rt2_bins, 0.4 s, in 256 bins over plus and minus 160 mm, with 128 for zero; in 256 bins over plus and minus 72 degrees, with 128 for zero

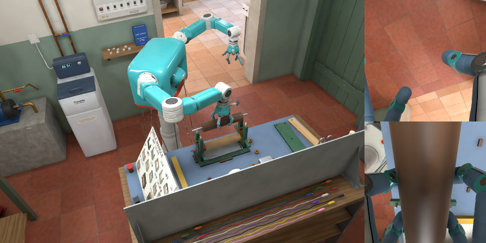R 456 -266 256, -1 -1 -100, -14 -99 1, 63, tips 0 -38 122, 38 0 122, 0 38 122, -38 0 122. L 399 373 262, 0 0 -100, -55 -83 0, 52, tips 0 33 123, 92 0 112, 0 -33 123, -95 0 110. Base. Camera 667 -1362 1292, -28 68 -67, 95 30 -8

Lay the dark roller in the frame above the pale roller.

0 126 128 104 128 128 127 158 128 128 128 127 127 128 128 128 128 128 127 128 128 128 128 128 128 128 150 128 128 128 128 128 128 128 128 128 128 128 128 128 128 128
